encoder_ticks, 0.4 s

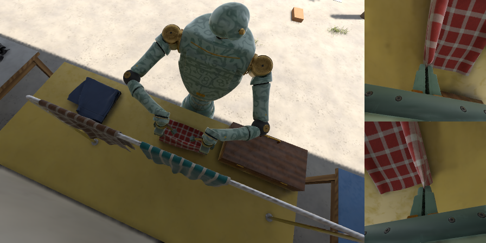R joints 69 31 -76 99 98 -110 10, 480 -130 104, 8 1 -100, 100 0 8, 2. L joints 60 29 -64 99 97 -121 11, 477 137 100, 8 1 -100, -100 1 -8, 3. Torso joints 353. Base. Camera 773 52 1073, -39 -9 -92, -37 93 6
2832,2405,1184,3175,3165,802,2158,2,2730,2382,1314,3178,3151,674,2168,3,353,0,0,2048

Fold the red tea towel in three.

2796,2454,1148,3323,3102,809,2260,1,2681,2437,1278,3329,3099,685,2258,1,353,0,0,2048
